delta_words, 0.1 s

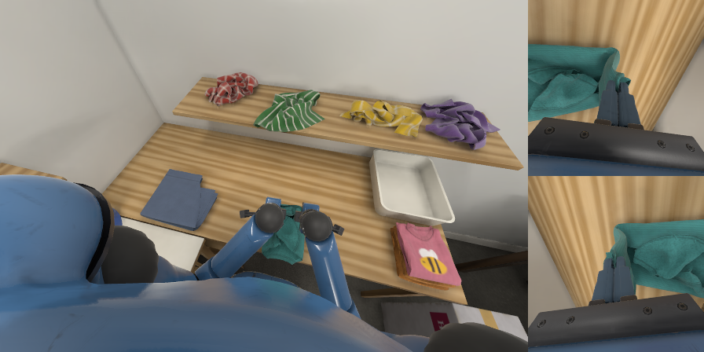R 156 642 271, 10 86 51, -15 51 -84, 5. L 36 642 293, 9 86 51, 15 -52 84, 5. Base. Camera 1576, 0 82 57, 100 0 0

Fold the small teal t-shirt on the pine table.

R left 4 down 11 near 20 tipnear 1 open 1 L left 3 down 11 near 20 tipnear 1 close 1 B500500500
